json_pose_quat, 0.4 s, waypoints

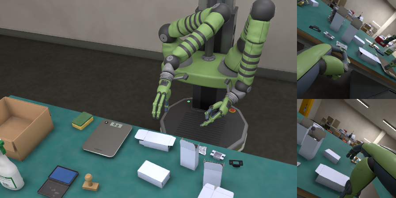R 682 -42 125, 47 1 -88, 88 2 47, 118, tips 15 -31 139, 23 114 142, 6 114 142. L 541 113 39, 29 -84 -46, -93 -36 7, 0, tips 35 -91 108, 30 -119 143, 5 -30 68. Camera 1689 379 1040, -72 -34 -61, -39 92 -6
{"right": {"position": [0.682, -0.042, 0.125], "rotation": [0.169, 0.678, 0.694, 0.173], "gripper": 0.118, "thumb": [0.015, -0.031, 0.139], "index": [0.023, 0.114, 0.142], "middle": [0.006, 0.114, 0.142]}, "left": {"position": [0.541, 0.113, 0.039], "rotation": [0.315, 0.715, -0.469, 0.411], "gripper": 0.000, "thumb": [0.035, -0.091, 0.108], "index": [0.030, -0.119, 0.143], "middle": [0.005, -0.030, 0.068]}}

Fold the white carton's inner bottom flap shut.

{"done": true}
